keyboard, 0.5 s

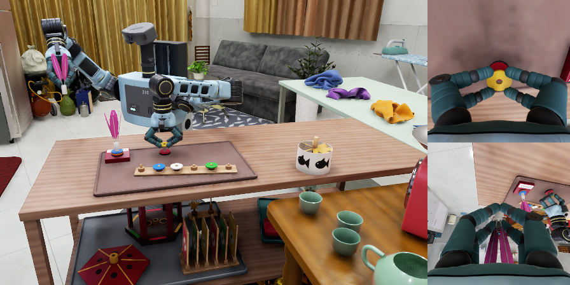R -522 250 1166, 27 79 -55, 90 0 44, 0, tips 19 -5 130, 19 8 130, -19 10 132, -19 -11 132. L -170 462 1095, 0 100 0, -100 0 -7, 14, tips 19 16 109, 19 -15 109, -19 -14 109, -19 16 108. Base. Camera 1332, 0 37 93, 100 0 0

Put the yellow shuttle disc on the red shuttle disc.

L> d1 f20 s1 x3
